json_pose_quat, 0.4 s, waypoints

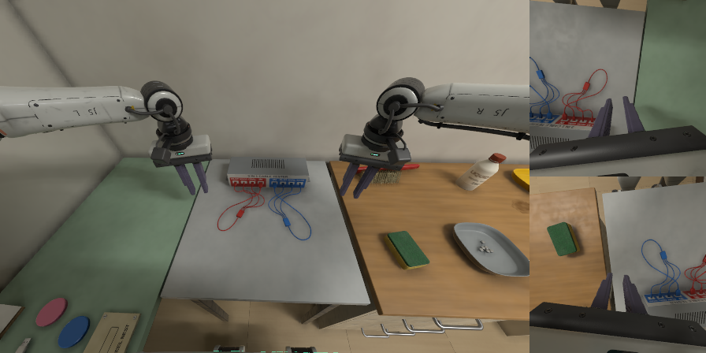R 472 -236 139, 0 0 -100, 26 97 0, 25. L 488 201 128, 1 0 -100, -21 98 -1, 25. Base. Head 1 46. Camera 151 1 528, 70 1 -72, 1 -100 0
{"right": {"position": [0.472, -0.236, 0.139], "rotation": [0.002, -0.130, -0.991, -0.002], "gripper": 0.025}, "left": {"position": [0.488, 0.201, 0.128], "rotation": [0.003, -0.108, 0.994, -0.002], "gripper": 0.025}, "base": [0.000, 0.000, 0.000], "head": [0.013, 0.799]}

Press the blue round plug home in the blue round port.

{"right": {"position": [0.473, -0.236, 0.139], "rotation": [0.002, -0.130, -0.991, -0.001]}, "left": {"position": [0.480, 0.232, 0.139], "rotation": [-0.001, -0.110, 0.994, 0.000]}, "head": [0.015, 0.792]}
